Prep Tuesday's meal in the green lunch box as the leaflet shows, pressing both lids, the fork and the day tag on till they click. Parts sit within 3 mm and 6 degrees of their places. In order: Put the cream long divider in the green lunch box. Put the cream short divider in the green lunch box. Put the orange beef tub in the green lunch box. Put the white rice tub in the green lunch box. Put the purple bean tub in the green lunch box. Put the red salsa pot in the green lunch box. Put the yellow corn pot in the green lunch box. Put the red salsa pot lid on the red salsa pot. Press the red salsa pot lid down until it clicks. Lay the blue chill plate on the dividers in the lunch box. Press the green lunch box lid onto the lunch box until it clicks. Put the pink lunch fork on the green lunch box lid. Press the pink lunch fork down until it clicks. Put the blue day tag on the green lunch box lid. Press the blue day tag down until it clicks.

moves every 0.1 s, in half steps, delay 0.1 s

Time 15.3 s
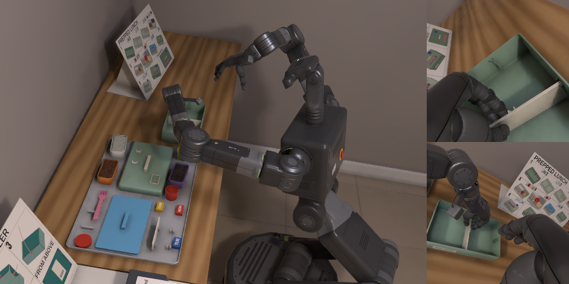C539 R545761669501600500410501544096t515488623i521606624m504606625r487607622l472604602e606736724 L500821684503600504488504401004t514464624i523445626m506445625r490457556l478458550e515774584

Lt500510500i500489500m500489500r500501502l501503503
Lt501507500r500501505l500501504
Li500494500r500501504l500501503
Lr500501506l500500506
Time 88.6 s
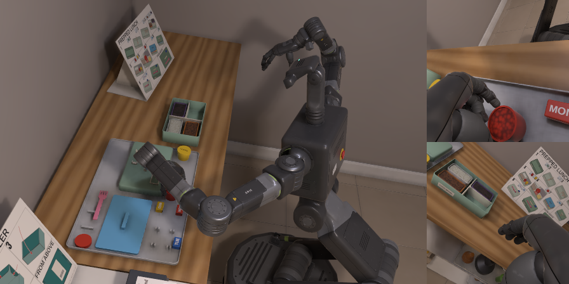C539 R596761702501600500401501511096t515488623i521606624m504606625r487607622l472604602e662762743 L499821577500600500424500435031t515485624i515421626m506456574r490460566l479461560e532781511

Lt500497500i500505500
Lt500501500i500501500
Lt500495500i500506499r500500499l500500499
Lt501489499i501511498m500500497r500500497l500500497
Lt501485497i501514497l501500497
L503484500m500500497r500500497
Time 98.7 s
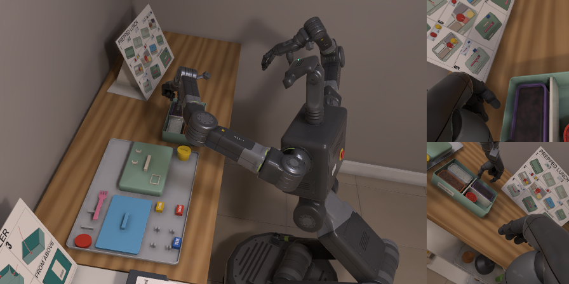C539 R596761703500600500401500511096t515488623i521606624m504606625r487607622l472604602e661763743 L494809694500600500547500412030t515484625i516422625m506457574r490460566l479461559e519764595

L506496475500498500500t500506500i500494500
L511496449500496500500t500509500i500491500e486484451
L515494420500492500500e481478423
L521494405500490500500e483480407
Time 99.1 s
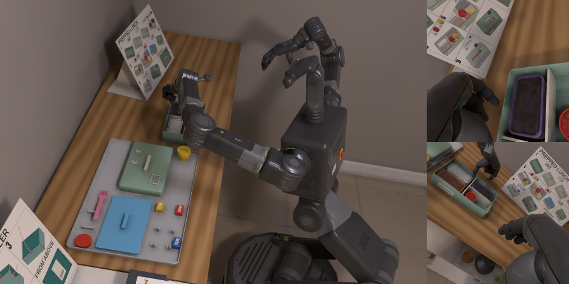C539 R596761703500600500401500511096t515488623i521606624m504606625r487607622l472604602e661763743 L495809688500600500549500413040t515491625i515415625m506457574r490460566l479461559e518763589

L522496396500490500500e486488399
L524496397500490500500e492490404
L524498394500490497500e499490401
L524498394500490497500
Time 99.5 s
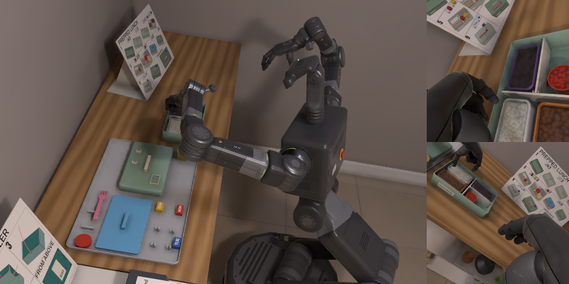C539 R596761703501600500401500511096t515488623i521606624m504606625r487607622l472604602e661762743 L500808667499600500555501417044t515493625i515413625m506457574r490460566l479461559e515760569

L524500394498490499500
L524502394498490499500
L521502397500490500500
L521504405500490500500e524506411
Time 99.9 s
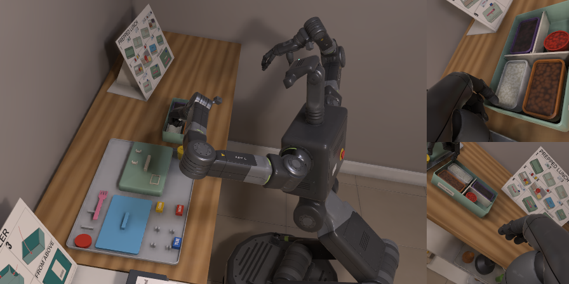C539 R596761703501600500401500511096t515488623i521606624m504606625r487607622l472604602e662763743 L504809645500600501561501421044t515493625i515413625m506457574r490460566l479461559e516759548

L516514428498492499500
L510522458
L504518483498498499500
L502506494
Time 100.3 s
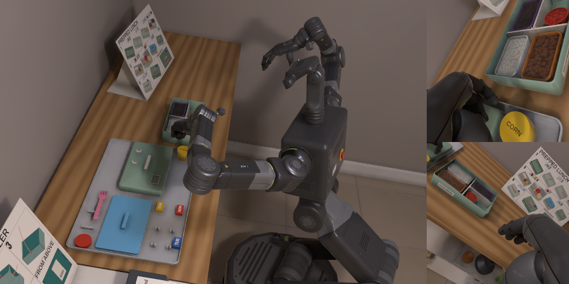C539 R596761702500600500401500511096t515488623i521606624m504606625r487607622l472604602e661763743 L507812632500600500565500424044t515493625i515413625m506457574r490460566l479461559e520762534

hold
hold
hold
L503514500
L503530500
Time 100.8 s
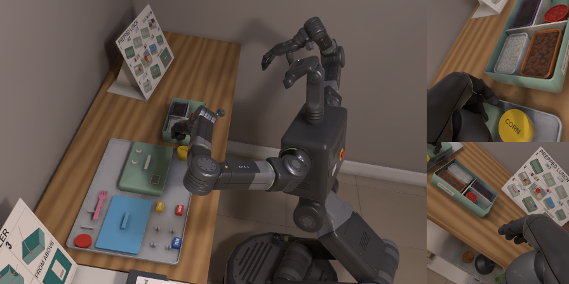C539 R596761703500600500401500511096t515488623i521606624m504606625r487607622l472604602e661763743 L507812632500600500565500424044t515493625i515413625m506457574r490460566l479461559e520762534

L503538500
L504532498
L502518497
L501506498
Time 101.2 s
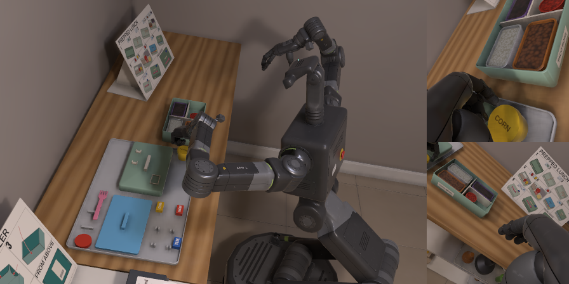C539 R596761703501600500401501511096t515488623i521606624m504606625r487607622l472604602e661763743 L508820632500600500565500424044t515493625i515413625m506457574r490460566l479461559e519765534

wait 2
Lt500496500i500505500
hold
Li500505500
Lt500497500i500505500
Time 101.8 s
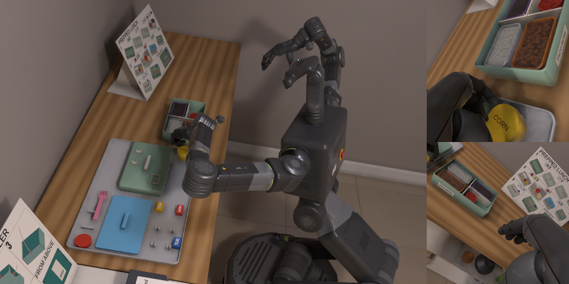C539 R596761703500600500401500511096t515488623i521606624m504606625r487607622l472604602e661763743 L507820632500600500565500424039t515491625i516417625m506457574r490460566l479461559e519766534

Lt500497500i500505500
Li500505500
Lt500497500i500505500
Lt500498500i500502500
Lt500492499i500507499m500500498r500499498l500500499
Lt501487498i501512498m500500497r500500497l501500497
